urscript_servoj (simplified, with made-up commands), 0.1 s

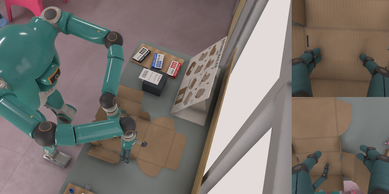R joints 108 45 -87 60 101 -81 126, 635 -167 115, 6 0 -100, 2 -100 0, 95, tips 0 -58 146, 12 57 147, -12 51 147. L joints 106 26 -89 82 -100 74 -8, 521 -36 21, 21 3 -98, 2 -100 -2, 99, tips 0 59 146, 12 -58 147, -12 -58 147. Torso joints 444. Base. Camera 813 -632 1358, -14 52 -84, 93 36 6
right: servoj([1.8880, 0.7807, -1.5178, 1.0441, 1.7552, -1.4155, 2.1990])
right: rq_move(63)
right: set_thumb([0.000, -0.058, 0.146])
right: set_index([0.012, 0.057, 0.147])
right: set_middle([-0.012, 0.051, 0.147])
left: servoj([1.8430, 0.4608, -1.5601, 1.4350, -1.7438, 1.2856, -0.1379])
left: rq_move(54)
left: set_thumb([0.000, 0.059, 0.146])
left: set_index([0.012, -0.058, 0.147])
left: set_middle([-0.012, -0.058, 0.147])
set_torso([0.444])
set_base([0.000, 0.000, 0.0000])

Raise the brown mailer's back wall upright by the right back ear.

right: servoj([1.8601, 0.7424, -1.5187, 0.9820, 1.7417, -1.3976, 2.1704])
right: rq_move(77)
right: set_thumb([0.000, -0.054, 0.146])
right: set_index([0.012, 0.053, 0.147])
right: set_middle([-0.012, 0.046, 0.147])
left: servoj([1.8178, 0.4615, -1.5708, 1.4347, -1.7666, 1.2474, -0.1327])
left: rq_move(84)
left: set_thumb([0.000, 0.056, 0.146])
left: set_middle([-0.012, -0.037, 0.149])
set_torso([0.443])
set_base([0.000, 0.000, 0.0005])
